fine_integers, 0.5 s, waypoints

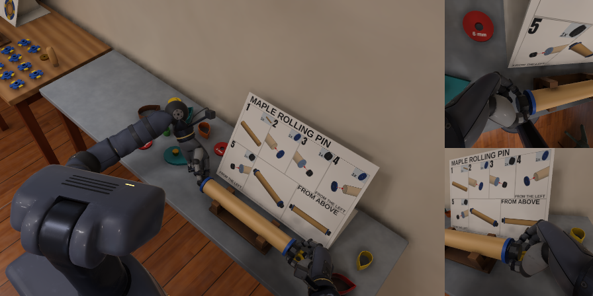R 472 -128 859, 10 71 -70, 99 1 15, 19, tips 14 22 124, 16 68 125, 7 43 71, -9 41 64, -21 40 58. L 469 223 858, -58 -71 -40, -56 -1 83, 19, tips 16 -22 124, 16 -69 125, 6 -44 72, -10 -40 64, -21 -40 58. Base. Camera 19 -274 1795, 48 44 -76, 68 -73 0
47236,-12768,85875,-17314,-18617,-8838,1903,1433,2168,12415,1562,6805,12482,669,4337,7146,-948,4061,6393,-2119,3963,5761,46911,22314,85760,16789,-10592,-1561,1903,1599,-2239,12403,1594,-6930,12495,646,-4354,7154,-960,-3991,6432,-2113,-3954,5801,0,0,0

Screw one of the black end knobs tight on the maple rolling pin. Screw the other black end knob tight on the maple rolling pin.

47511,-12781,85841,-17401,-14210,-2404,403,1833,5168,11515,1962,4305,11582,670,4342,6586,-1010,4151,5837,-2024,4086,5366,46584,22308,85989,17760,-15639,4593,336,1699,-5038,11603,1894,-4230,11595,649,-4358,6593,-952,-3979,5884,-2091,-3957,5458,-1,1,4
